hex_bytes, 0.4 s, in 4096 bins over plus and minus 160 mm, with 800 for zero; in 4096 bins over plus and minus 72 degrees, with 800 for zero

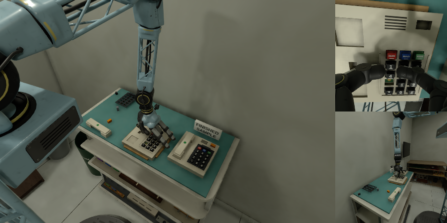R -67 842 721, 7 100 -3, 86 -8 -51, 19, tips 0 -22 158, 30 124 157, 0 20 161, -30 124 157. Base. Camera 896, 2 68 74, 100 -3 0

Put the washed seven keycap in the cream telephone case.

94A58579081082A55BE04800800800800800800800800800800800800800800800
